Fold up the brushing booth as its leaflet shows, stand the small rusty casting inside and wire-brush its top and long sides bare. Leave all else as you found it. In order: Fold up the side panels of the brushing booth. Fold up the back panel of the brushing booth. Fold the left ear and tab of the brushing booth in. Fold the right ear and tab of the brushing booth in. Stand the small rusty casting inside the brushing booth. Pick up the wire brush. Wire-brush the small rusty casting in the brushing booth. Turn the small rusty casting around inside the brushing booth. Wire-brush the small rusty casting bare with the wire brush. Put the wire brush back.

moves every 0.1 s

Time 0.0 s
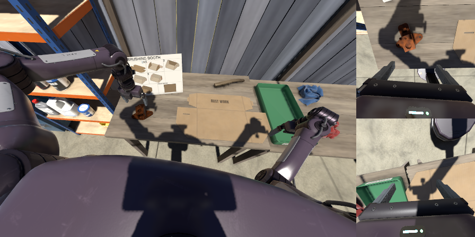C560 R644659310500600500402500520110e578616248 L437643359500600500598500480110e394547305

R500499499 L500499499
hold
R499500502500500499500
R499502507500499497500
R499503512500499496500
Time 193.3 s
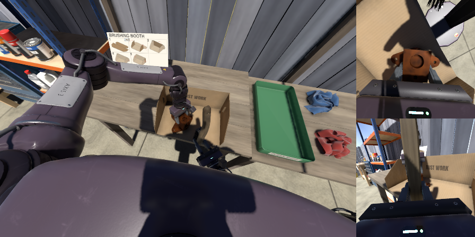C560 R522643303455500589589500545029e609598219 L504656336511599487423500437056e432557321

L500493500500469500500
L500493501500469500500
L500493500500470500500e492503498
L500493500500470499500e492502498
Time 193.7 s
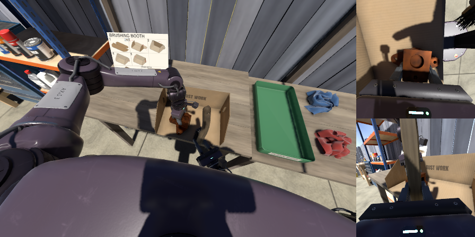C560 R522643303455500589589500545029e609598219 L505656336516599494466500406056e427561320

L500493500500469499500
L500493500500469500500
L500493499500469500500
L499493499500470500500
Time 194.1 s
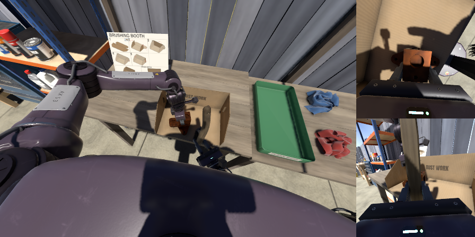C560 R522643303455500589589500545029e609598219 L505655337517599501508500400056e425564319

L499493500500474500500
L499493499500479499500
L499495499500488500500
L500497498500496500500
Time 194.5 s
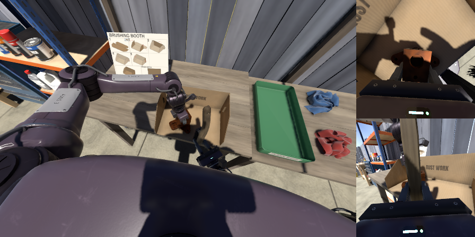C560 R522643303455500589589500545029e609598219 L505655337515599508544500410056e424566318

L499499498
L499500498500500500528
L499501498
hold
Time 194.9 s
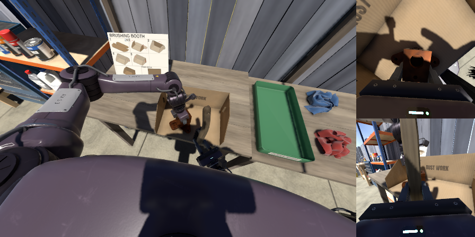C560 R522643304455500589589500545029e609599220 L505656338515598508545500411056e425567319

hold
hold
L499500499
L499498499
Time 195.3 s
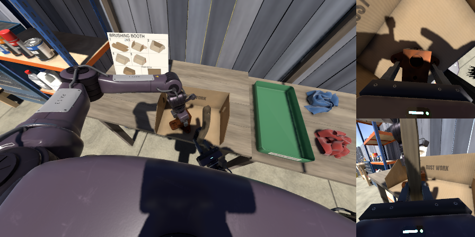C560 R522644304455500589589500545029e609599220 L505656338515599508545500411084e425567319

L499488499e499491502
L499477499
L499466499499500502500
L498458498498500504500e508469507
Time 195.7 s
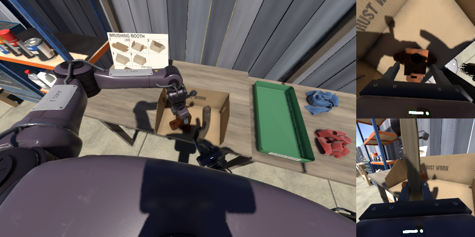C560 R522644304455500589589500545029e609599220 L505647338515599507545500411084e425562320

L496454498496500507500e516452509
L492454498495500510506e521447506
R499498500499498501500 L479464500496500509500e508454500
R497496502496495503500 L466477502497500506500e489464494
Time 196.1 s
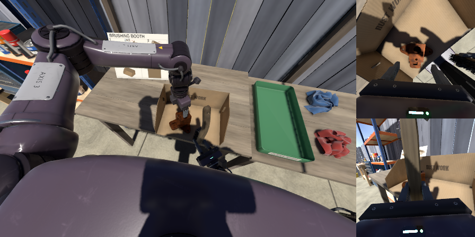C560 R522644304454500589589502546029e609598220 L500629338502600502545500410084e428541322

R491492506492488508500 L454489504e473468488
R486488510488480513500 L447496505e464477484
R484484511484475516500 L445498505e461491483
R484482511482473517500 L446499505e459499481
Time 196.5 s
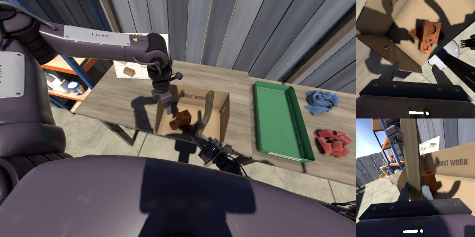C560 R518640307436504577575522562029e616589226 L482625340500600500545500410090e413531315

R485481511482473517500 L446499505e461502479
R486480509480475515500 L447499504e465503478
R487477505475483510500 L452499503
R488475501471490503500 L459499502
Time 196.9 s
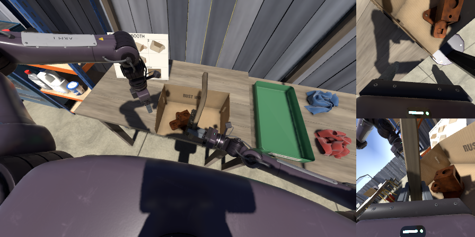C560 R511630312410506544538562569029e619584234 L456625342501600500545500410090e396532304

R489473496468495498500 L473498501
R489472494465498494500 L487499500
R490472493464499492500
R490471492465499492500
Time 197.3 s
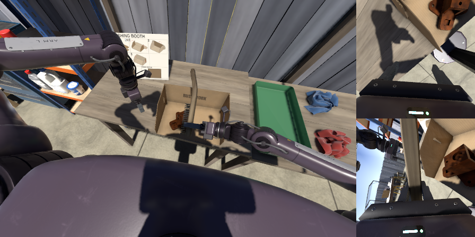C560 R506619310410532529540587529029e622576239 L448625344501600500544500410090e392534301

R490471491465499493500e496487533
R490471491464499493500
R489470490464499492500
R490472490465501491500
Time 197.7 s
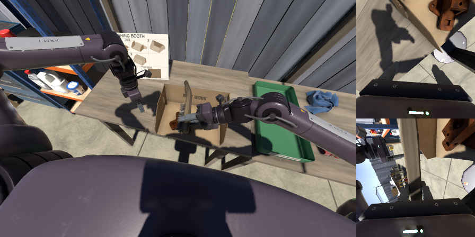C560 R502608307414550508549586486029e619571255 L448625343500600500545500410090e392534301

R493479493469508490500
R496487496474515488500
R499495498478520485500
R502500499480524482500
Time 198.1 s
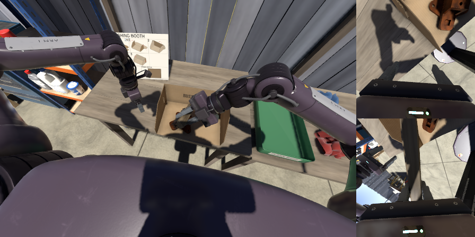C560 R500600305426567496554556438029e613567268 L448625343500600500545500411090e392534300

R503501500481526481500
R503501500481525481500e481471529 L500499499
R503502499481525481500e480453529
R503501498482526481500e479445525
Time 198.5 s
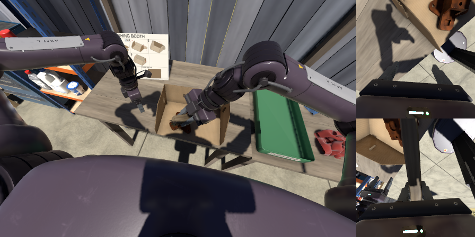C560 R501602305448585498534519408029e605554280 L448625343500600500545500410090e392534301

R504501497482526481500e474443520
R505502497482526482500e471447515
R507509501485527484500e472462511
R510520506489528486500e478477508
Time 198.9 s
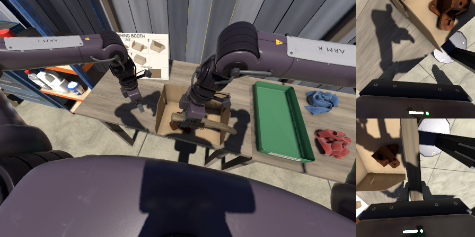C560 R503604305470595491494488401029e594532287 L449625343500600500545500411090e392534301

R514533510494528488500e485492507
R516542514498529490500e489508508
R517545515500530491500
R517546515500530490500
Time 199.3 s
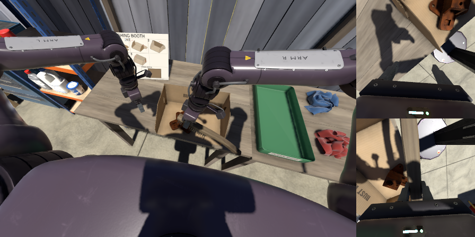C560 R509621311483598495449487415029e589534290 L449625343500600500545500410090e392533301

R516546515500530490500
R515546514500529491500
R513545512500525492500e482524509
R509542509501520493500e482522509
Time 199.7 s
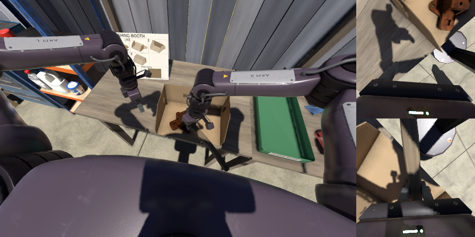C560 R516643318496600499417496445029e583545295 L448625343500600500545500411090e392534300

R503534505501512496500
R499526501500505499500
R499518500e492517502
R499513500
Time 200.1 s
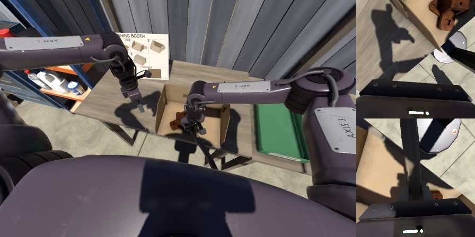C560 R516655320500600500411500455029e578554296 L449625343500600500545500411090e392534300

R499510500500500500500
R500508500
R500504499
hold
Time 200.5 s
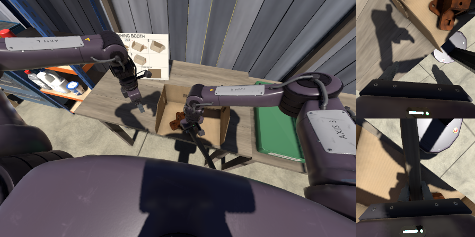C560 R516660321500600500411500455029e577557296 L449626343500600500545500410090e392534300

hold
hold
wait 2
R502498499 L501499499
L502499499
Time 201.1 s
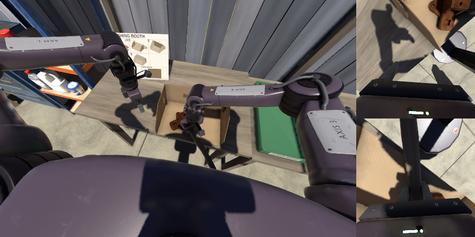C560 R516660321500600500411500455029e577557296 L449625343500600500545500410090e392534300

hold
R501499498
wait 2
R504500499
R509501501
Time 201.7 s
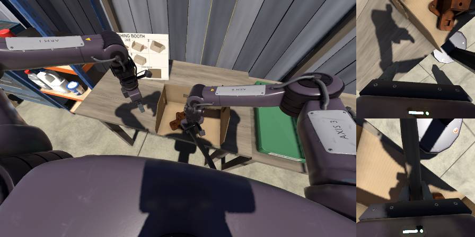C560 R517660321500600500411500455029e578556296 L449625343500600500545500410090e393534301

R507502499500500499500
R497503495
R489503492
R486503492 L500499498
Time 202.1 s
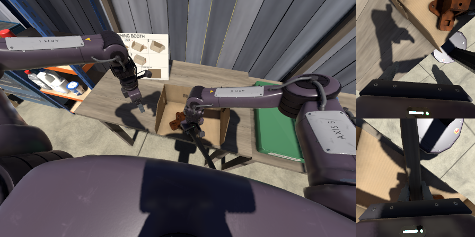C560 R516661320500600500411500455029e576558296 L449625343500600500545500410090e392534301

R493502495
R505502501
R514503505
R517504507499500500500
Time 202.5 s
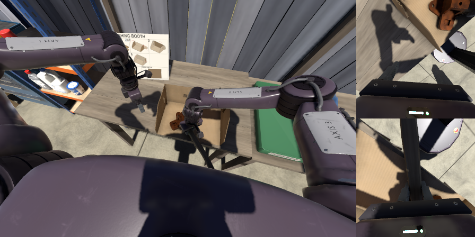C560 R516662320500600500411500455029e577558297 L449625343500600500545500411090e393534301

hold
R500503497
R491503492
R486503490
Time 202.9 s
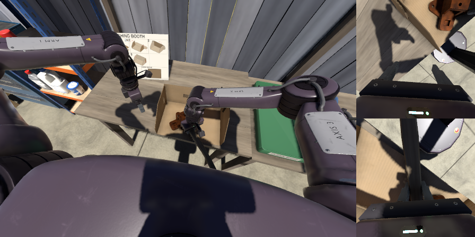C560 R517662321500600500411500455029e577559296 L449626343500600500545500410090e392534301

hold
R503503498
R512503503
R517502506
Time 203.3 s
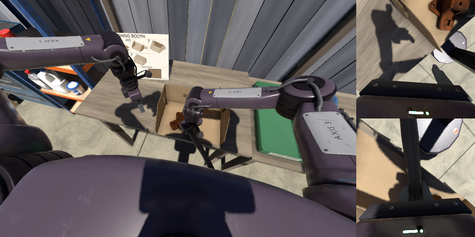C560 R516662320500600500411500455029e577559297 L449625343501600500545500411090e393534301

hold
R499503497
R491503492
R486503490
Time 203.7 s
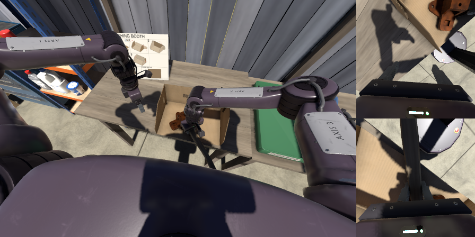C560 R516662321500600500411500455029e577559296 L449625343500600500545500410090e392534301

hold
R503502499
R512503503
R517503506
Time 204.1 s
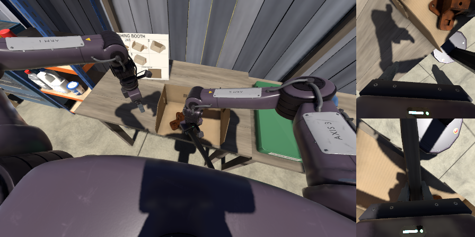C560 R516662320500600500411500455029e578559296 L449625343501600500545500411090e393534301

R511503503
R499503497
R491503492
R485503489
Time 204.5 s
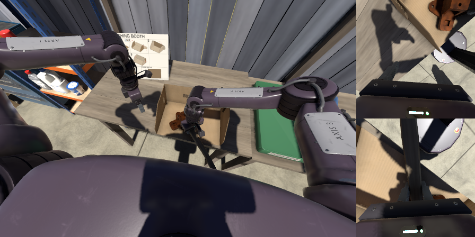C560 R516662320500600500411500455029e577559296 L449625343500600500545500410090e392534301

R491503493
R501503497
R509503501
R508503501
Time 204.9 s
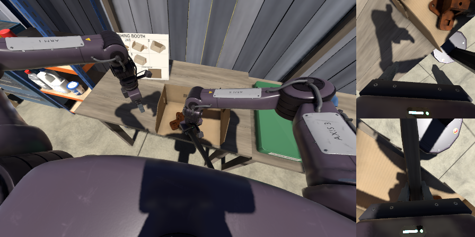C560 R515662320500600500411500455029e577560296 L449625343501600500545500411090e393534301

hold
hold
hold
R502493498
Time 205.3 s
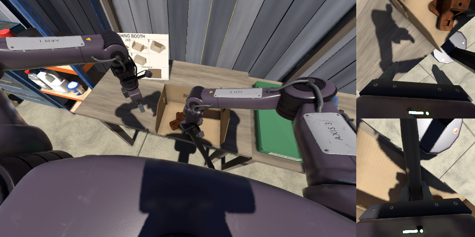C560 R516662320500600500411500455029e577560296 L449625343500600500545500410090e393534301

R504485497 L501499499
R506475496500499500500
R508468495500498500500
R514463494500497500500
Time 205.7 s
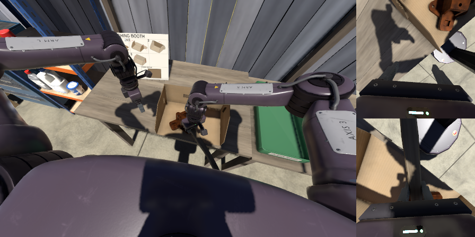C560 R517654318500600500411500454029e581554295 L449625343500600500545500411090e393533300

R519460493500495500500e518468493 Le502500502
R523459493500494500500e515452491
R525459493499493499500e518454487
R530465491499488499500e523468482
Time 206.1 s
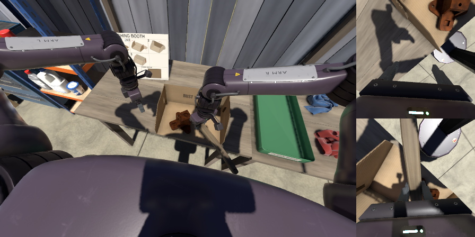C560 R527634316500600500416500446029e590537290 L449625343500600500545500410090e392533301

R535473489499483500500e529478477
R540480487499478500500e532484473
R544486485500475500500e533489469
R546488485500473500500e531491466
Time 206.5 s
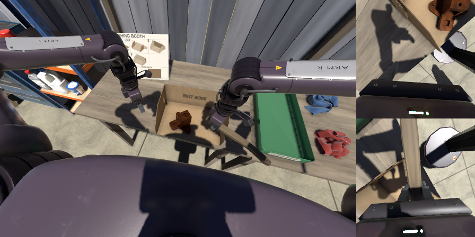C560 R544625311500600500438500422029e605529277 L449625343500600500545500410090e392534301

R544488485499473499500
R537489487499477499500
R529492490500483499500
R516496494500491499500
